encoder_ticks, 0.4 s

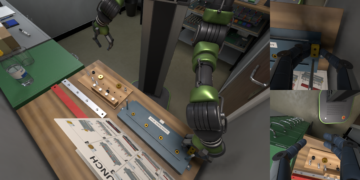R joints 1 -52 134 -41 -82 -88, 147 -294 103, 0 0 -100, -5 100 0, 42, tips 0 -30 146, 12 29 147, -12 29 146. L joints 1 11 81 -35 -76 -110, 560 286 55, -1 -3 -100, 40 92 -3, 24, tips 0 21 146, 12 -20 146, -12 -20 147. Torso joints 767. Base. Camera 733 97 604, -55 -17 -82, -33 95 2
2061,1458,3577,1585,1118,1045,42,0,-30,146,12,29,147,-12,29,146,2060,2175,2964,1648,1181,793,24,0,21,146,12,-20,146,-12,-20,147,767,0,0,2048

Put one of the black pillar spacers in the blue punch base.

2061,1458,3577,1585,1118,1045,42,0,-30,146,12,29,147,-12,29,146,2057,2174,2983,1648,1158,793,25,0,20,145,12,-22,146,-12,-19,146,767,0,0,2048
